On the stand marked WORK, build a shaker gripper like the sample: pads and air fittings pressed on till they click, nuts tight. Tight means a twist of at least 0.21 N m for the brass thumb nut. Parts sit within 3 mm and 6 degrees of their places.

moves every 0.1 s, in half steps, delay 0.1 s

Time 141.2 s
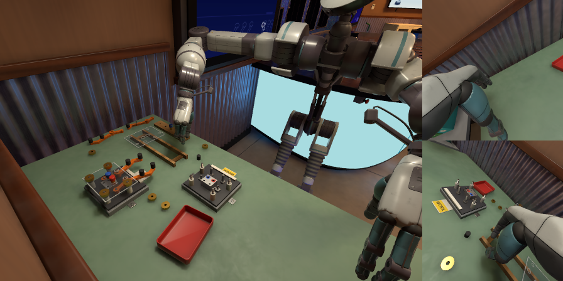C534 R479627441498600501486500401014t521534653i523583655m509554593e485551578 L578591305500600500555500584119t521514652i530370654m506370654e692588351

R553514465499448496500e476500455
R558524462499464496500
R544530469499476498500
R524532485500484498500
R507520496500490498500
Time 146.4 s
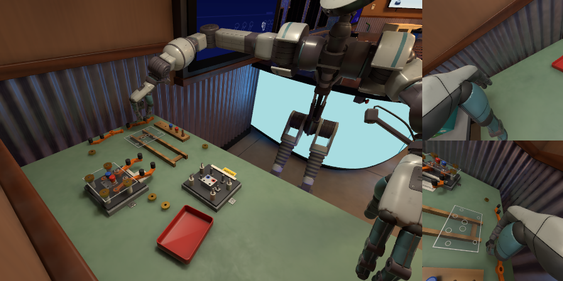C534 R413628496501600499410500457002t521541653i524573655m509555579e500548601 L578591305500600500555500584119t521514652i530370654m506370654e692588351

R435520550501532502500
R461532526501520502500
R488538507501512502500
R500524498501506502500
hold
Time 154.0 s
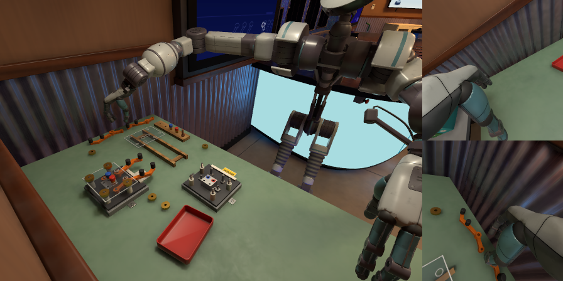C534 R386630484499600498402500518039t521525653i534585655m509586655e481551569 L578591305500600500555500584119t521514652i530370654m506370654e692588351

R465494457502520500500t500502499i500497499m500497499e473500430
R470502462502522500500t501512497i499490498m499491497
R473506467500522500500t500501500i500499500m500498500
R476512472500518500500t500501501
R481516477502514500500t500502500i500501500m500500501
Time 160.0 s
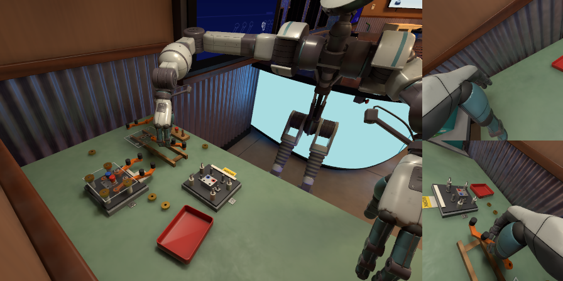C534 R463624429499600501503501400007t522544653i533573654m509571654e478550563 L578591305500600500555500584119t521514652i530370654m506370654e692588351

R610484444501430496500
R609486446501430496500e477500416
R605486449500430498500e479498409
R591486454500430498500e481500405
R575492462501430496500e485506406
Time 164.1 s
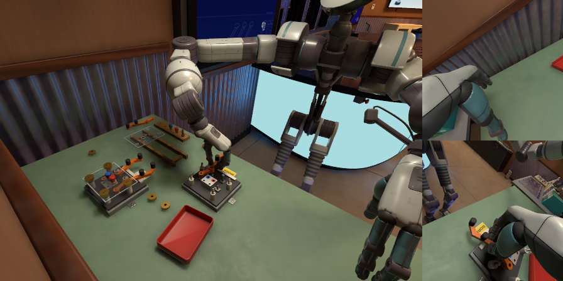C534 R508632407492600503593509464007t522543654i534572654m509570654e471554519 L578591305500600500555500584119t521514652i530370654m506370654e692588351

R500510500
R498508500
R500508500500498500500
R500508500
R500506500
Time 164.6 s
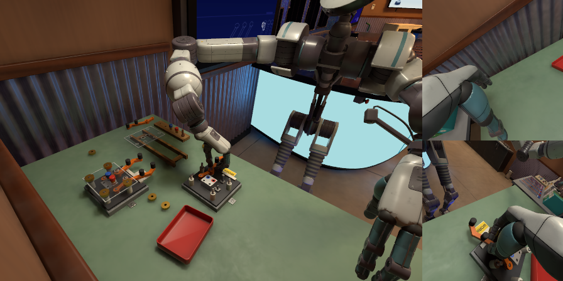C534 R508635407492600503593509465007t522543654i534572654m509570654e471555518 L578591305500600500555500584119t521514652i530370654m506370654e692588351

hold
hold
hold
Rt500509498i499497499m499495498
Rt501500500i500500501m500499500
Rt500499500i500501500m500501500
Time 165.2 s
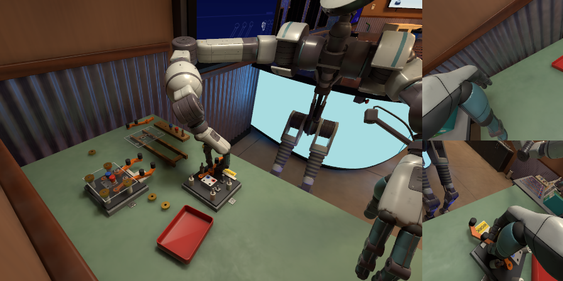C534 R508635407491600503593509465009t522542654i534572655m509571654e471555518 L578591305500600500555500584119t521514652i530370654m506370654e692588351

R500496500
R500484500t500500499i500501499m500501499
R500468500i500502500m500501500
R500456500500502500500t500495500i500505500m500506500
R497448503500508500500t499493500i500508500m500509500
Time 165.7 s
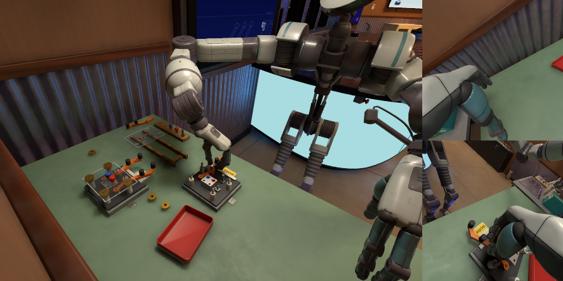C534 R508631407491600503593509465012t522541653i534574654m509573654e471554519 L578591305500600500555500584119t521514652i530370654m506370654e692588351

R479446520500520500500
R460454540500534500500i500503500e501476572
R454474545498552500500e505480590
R459490542498564500500e510490597
R456502545498570500500e515496600
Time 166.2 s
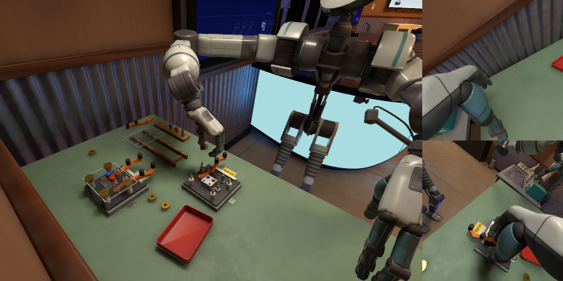C534 R499620416493600505573509433026t521535653i534581654m509581654e472549538 L578591306500600500555500584119t521514652i530370654m506370654e692588351

R449506552498572500500
R439508559498570500500
R430508568496570499500
R428506571496572499500
R429506574498572501500
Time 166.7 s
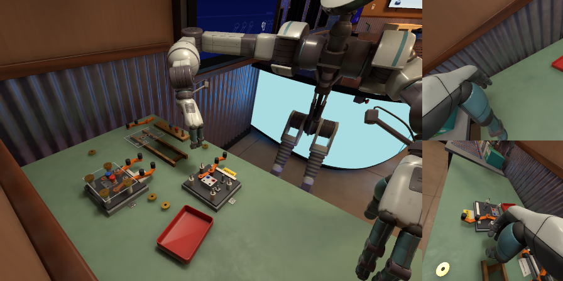C534 R484621430498600506522507403026t521535653i534581654m509581654e477549560 L578591305500600500555500584119t521514652i530370654m506370654e692588351

R430506572500570502500
R428508569500570502500
R428508569498570501500
R428508571498572501500
R429508574500572502500e529504544
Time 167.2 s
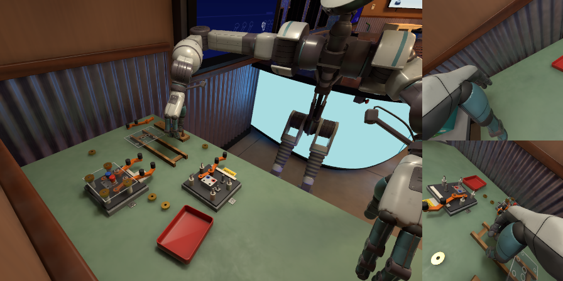C534 R463623452503600504451505413026t521535653i534581654m509581654e489549585 L578591305500600500555500584119t521514652i530370654m506370654e692588351

R428508571501570502500e524506537
R428508571501570502500e518506527 Le498504500
R428504569501572504500e512500517
R428506571503572505500e504498507
R429510574503570503500e498500500
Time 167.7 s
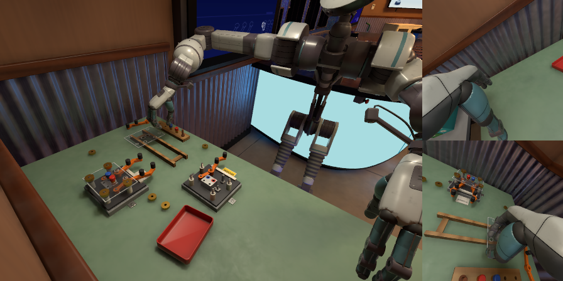C534 R444625471504600500408504462026t521535653i534581654m509581654e494550592 L578591305500600500555500584119t521514652i530370654m506370654e692588351

R428508571503570503500e497502495
R428508571503572505500e491500487
R428508569503572503500e487500478
R430508568503570503500e482500473
R441508560505570503500e479500466
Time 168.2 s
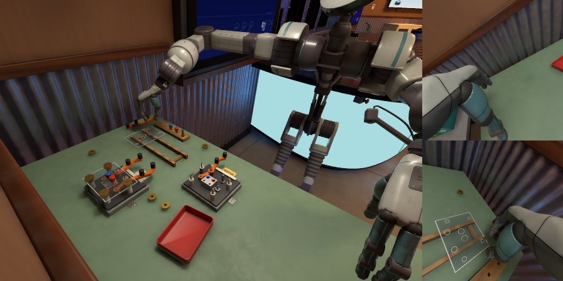C534 R425627490502600498404503526026t521535653i534581654m509581654e492550590 L578591305500600500555500584119t521514652i530370654m506370654e692588351

R452506548505572503500e471502456
R461504536503572503500
R466510531504566501500
R460518538504550501500
R454528547504534501500
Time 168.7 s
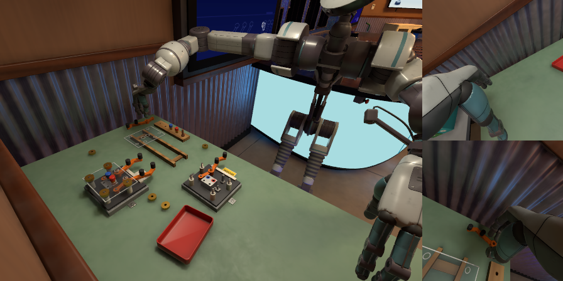C534 R414629501499600498436501576026t521535653i534581654m509581654e486550580 L578591305500600500555500584119t521514652i530370654m506370654e692588351

R465534537504524501500
R483532519502518500500
R495520505502510500500
hold
hold
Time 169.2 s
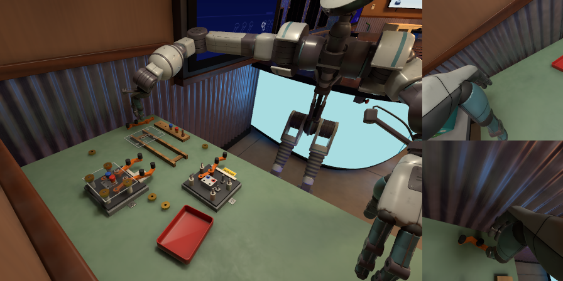C534 R408635507499600499447500585026t521535653i534581654m509581654e484551577 L578591305500600500555500584119t521514652i530370654m506370654e692588351

R500500500500500500500
hold
hold
R500510498
R502522499502498500500
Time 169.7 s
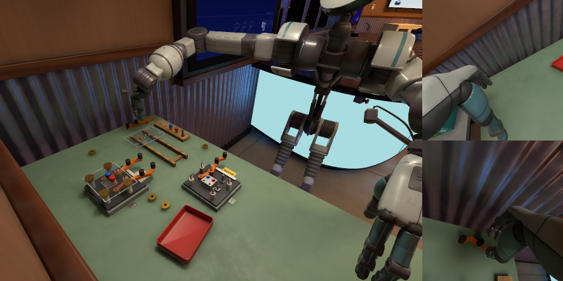C534 R408636507499600499447500585026t521535653i534581654m509581654e484551577 L578591305500600500555500584119t521514652i530370654m506370654e692588351

R502534499
R500538500500498500500
R498530500
R500520502
hold
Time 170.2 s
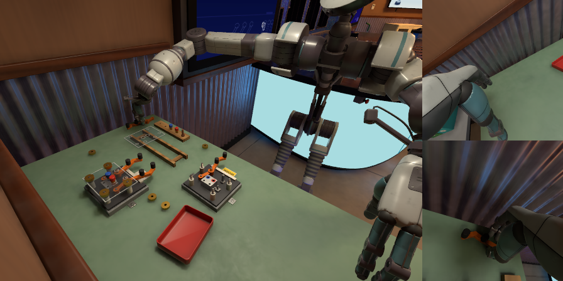C534 R409644507499600500446500584026t521535653i534581654m509581654e483552575 L578591305500600500555500584119t521514652i530370654m506370654e692588351

R500502500
hold
hold
Rt500505500i500498500m500497500
Rt500506500i500496500m500496500
Rt501506500m500496501
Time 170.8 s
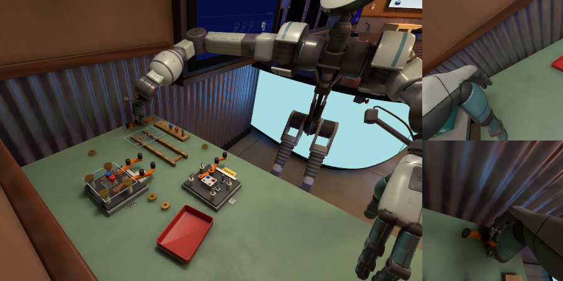C534 R409644507499600499446500584021t521538653i534579654m509579654e483552575 L578591305500600500555500584119t521514652i530370654m506370654e692589351

Rt500506500i500496501m500496501
Rt500505500i500496500m500495500
R500502500t500505500i500495500m500494500
Rt500501500i500494500m500494500
Ri500495500m500500499
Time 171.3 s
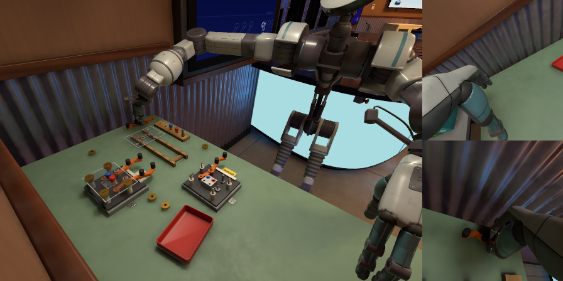C534 R409644507499600499446500584010t521542654i534573655m509573656e483552575 L578591305500600500555500584119t521514652i530370654m506370654e692588351

Rt500506498i499499499m500497498
Rt501514496i499497498m499495497
Rt502520493i498494497m499492497
Rt502520493i498492497m499491496
Rt502518494
R500492500500498500500i499492497
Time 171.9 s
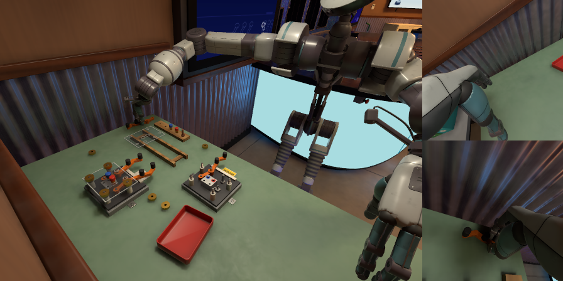C534 R409644507499600500446500584007t521544653i533573654m509572654e483552575 L578591305500600500555500584119t521514652i530370654m506370654e692589351

R500474500500492500500
R513460487500482500500
R540454462500474500500
R559462444500460500500
R559476442500442500500
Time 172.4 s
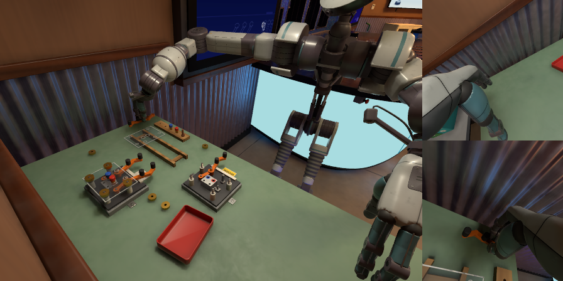C534 R416635500499600500430499571007t521544653i534573654m509572654e486551580 L578591305500600500555500584119t521514652i530370654m506370654e692588351

R564486439500432500500
R577488426499430498500
R588486416499432498500
R591486411498432500500
R592486409498432500500
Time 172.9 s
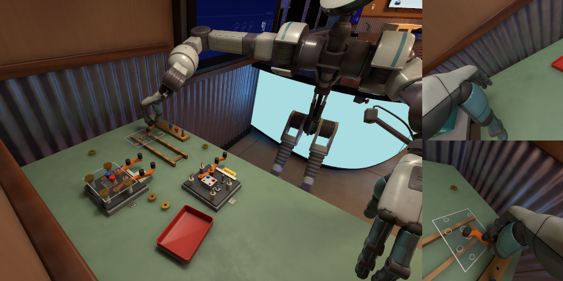C534 R434632482499600500402499522007t521544653i534573654m509572654e489550585 L578591306500600500555500584119t521514652i530370654m506370654e692588351

R594486409499432498500
R593486411499432498500
R591486411499432498500
R592486409497432497500
R592486409499432498500
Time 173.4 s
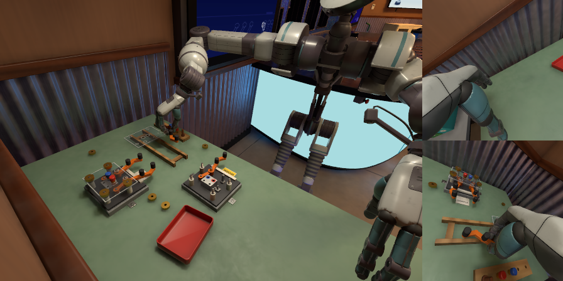C534 R459628457499600501408499460007t521544653i534573654m509572654e487550582 L578591305500600500555500584119t521514652i530370654m506370654e692588351

R591488411499432498500e478500462
R592486409499432498500e474494453
R592484409497432497500e473492442
R591488411499432496500
R591486411499432498500
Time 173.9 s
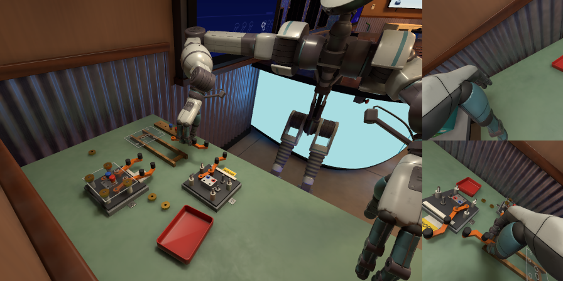C534 R486624431499600501456500410007t521544653i534573654m509572654e480550567 L578592306500600500555499584119t521514652i530370654m506370654e692589351

R592484409499432498500
R591486411499432498500e471488405
R589486410499432496500e474484393
R581486419499430498500e480486394
R567492434499428498500
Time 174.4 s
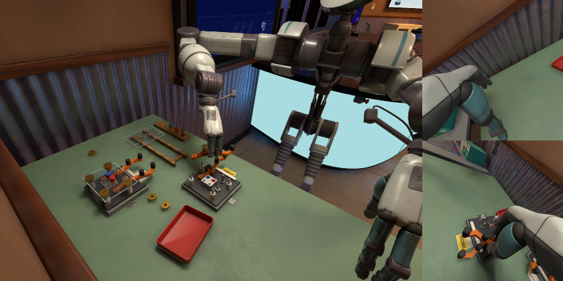C534 R508620409499600501511501401007t521544653i534573654m509572654e473548546 L578591305500600500555500584119t521514652i530370654m506370654e692588351

R557500442499438498500
R555510443499458496500
R544522455500474498500
R522532478500482498500e500510459
R505530495500488498500e500508484
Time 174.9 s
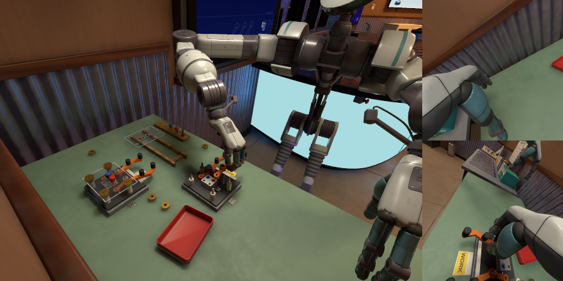C534 R522624395499600501553501415007t521544653i534573654m509572654e471549521 L578591305500600500555500584119t521514652i530370654m506370654e692588351

R500516502
hold
R498498500498500500500
hold
R500500500
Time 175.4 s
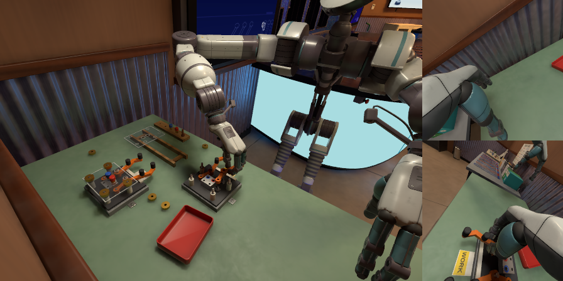C534 R522626395500600500555500417007t521544653i534573654m509572654e471550521 L578591305500600500555500584119t521514652i530370654m506370654e692588351

hold
R500500502500498500500
R500502502501496502500t501518494m499492497
R500504502501496502500
R501506502
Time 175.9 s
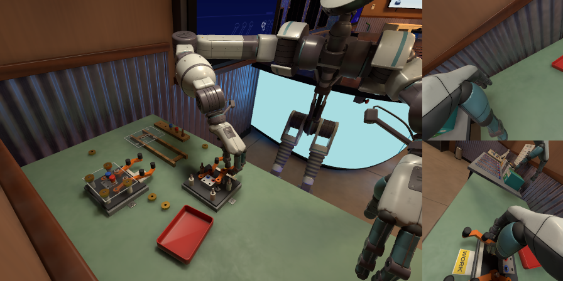C534 R522627396499600500557501418007t521544653i534573654m509573655e471550520 L578591305500600500555500584119t521514652i530370654m506370654e692588351

R500506502
R500506500
R500506500
R500508500
R500506500
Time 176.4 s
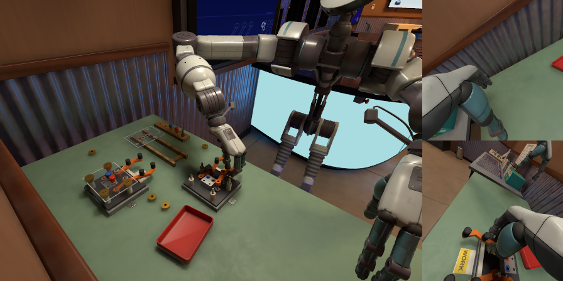C534 R522629396499600500557501418007t521544653i534573654m508573655e471551520 L578591305500600500555500584119t521514652i530370654m506370654e692588351

hold
hold
R500504500
R500508500
R500510500
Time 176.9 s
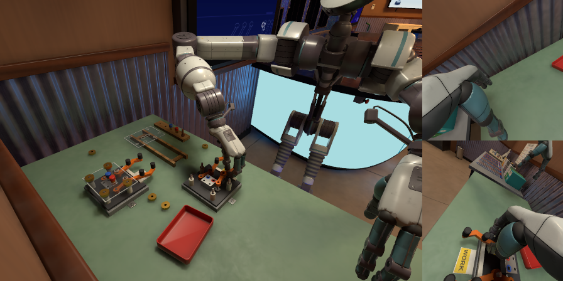C534 R522630396499600500557501418007t521544653i534573654m508573655e471551520 L578591305500600500555500584119t521514652i530370654m506370654e692588351

R500508500
R500506500
R500504500
R502506500
R502508500
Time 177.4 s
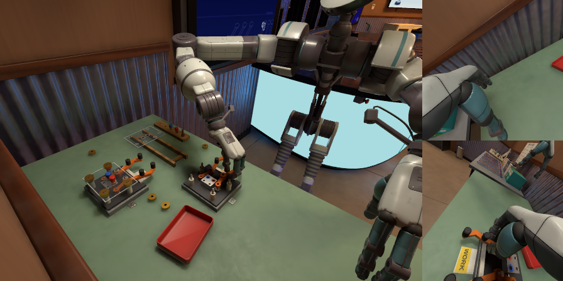C534 R522632396499600500557501418007t521544653i534573654m508572655e471552520 L578591305500600500555500584119t521514652i530370654m506370654e692588351

R500510500
R498510500
R500510500500498500500
R500508500
R500508500
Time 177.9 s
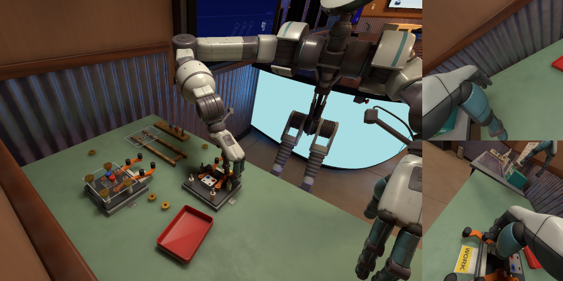C534 R522635396499600500558501418007t521544653i534573654m508572655e471553519 L578591305500600500555500584119t521514652i530370654m506370654e692588351

R500506500
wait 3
Rt500509498i499496499m500496499
Rt500501500i500499500m500499500
R500498500t500499500i500501500m500501500
R500496500
